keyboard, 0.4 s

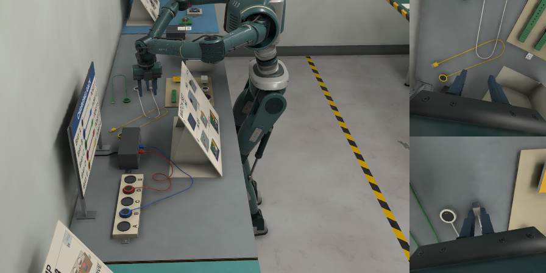R -251 1088 2042, 0 100 0, 98 0 22, 14. L -231 965 1768, 0 100 1, 98 0 21, 48. Base. Camera 1951, 0 56 83, 100 0 0

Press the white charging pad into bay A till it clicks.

R> r36 w2 x14 L> a11 f5 w35 e3
